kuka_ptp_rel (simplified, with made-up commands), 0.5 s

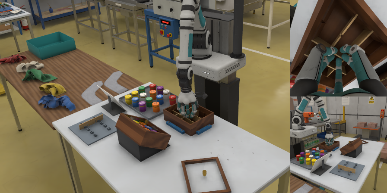R joints -28 24 136 9 19 42, 370 178 51, -1 5 -100, 92 -39 -3, 21, tips 0 -19 145, 19 -6 147, 10 13 145, -12 17 147, -19 -6 147. Torso joints 758. Base. Camera 1522 1267 1044, -54 -69 -48, -75 66 -10

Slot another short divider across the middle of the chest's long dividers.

GRIP(32.2)
SET_thumb({thumb_x 0.0, thumb_y -1.0, thumb_z 1.0})
SET_middle({middle_x 1.2, middle_y 3.3, middle_z 1.6})
